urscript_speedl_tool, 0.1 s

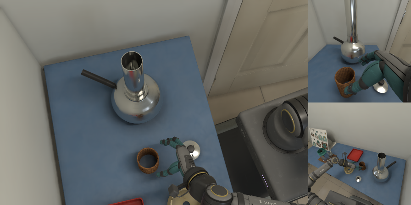R 15 1105 201, -67 73 10, 15 0 99, 74, tips 12 -4 104, 18 82 105, 3 82 105. Base. Camera 1225, -1 95 31, 100 1 0

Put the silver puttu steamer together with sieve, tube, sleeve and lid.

speedl(in_tool([-0.009, -0.001, 0.070, 0.02, 0.01, -0.03]), a=5)
rq_move(20)
set_thumb([0.000, 0.000, 0.000])
set_index([0.000, 0.000, 0.000])
set_middle([0.000, 0.000, 0.000])
set_base([0.000, 0.000, 0.00])
